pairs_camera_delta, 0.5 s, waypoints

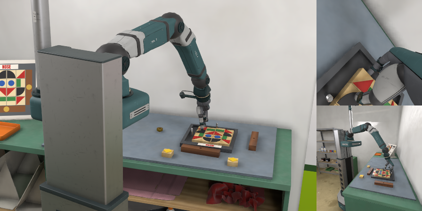R 203 95 2066, 4 100 0, 25 -1 97, 29, tips 15 17 124, 15 77 125, 7 45 65. Base. Camera 821, 2 -94 -33

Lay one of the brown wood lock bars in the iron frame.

position x=+54 y=-29 z=-16 rotation rx=+0.1 ry=+0.3 rz=+0.2 grip=-1 thumb thumb_x=+0 thumb_y=+0 thumb_z=+0 index index_x=+0 index_y=-1 index_z=+0 middle middle_x=+0 middle_y=+0 middle_z=+7 | base forward=+0 left=+0 turn_left=+0.0
